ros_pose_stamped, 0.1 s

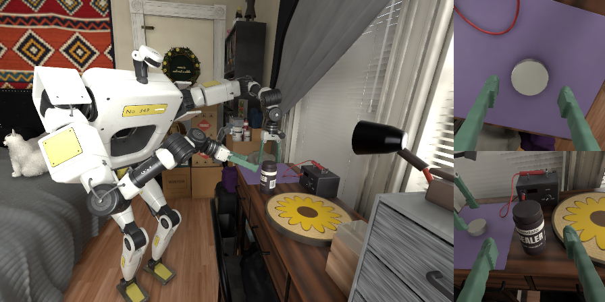R 616 167 933, 53 73 -42, 81 -59 0, 100. L 580 446 862, 0 0 -100, -65 -76 0, 90. Camera 1020 -536 1225, -57 77 -29, 80 60 3
right_pose: {position: {x: 0.6164, y: 0.1666, z: 0.9335}, orientation: {x: -0.751, y: -0.383, z: -0.479, w: 0.243}}
right_gripper: {position: 0.0998}
left_pose: {position: {x: 0.5795, y: 0.4461, z: 0.8619}, orientation: {x: 0.939, y: -0.344, z: 0.003, w: 0.001}}
left_gripper: {position: 0.0897}

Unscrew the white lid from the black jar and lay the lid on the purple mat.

right_pose: {position: {x: 0.6165, y: 0.1667, z: 0.9333}, orientation: {x: -0.751, y: -0.382, z: -0.479, w: 0.244}}
left_pose: {position: {x: 0.5795, y: 0.4461, z: 0.8829}, orientation: {x: 0.939, y: -0.343, z: 0.000, w: 0.002}}
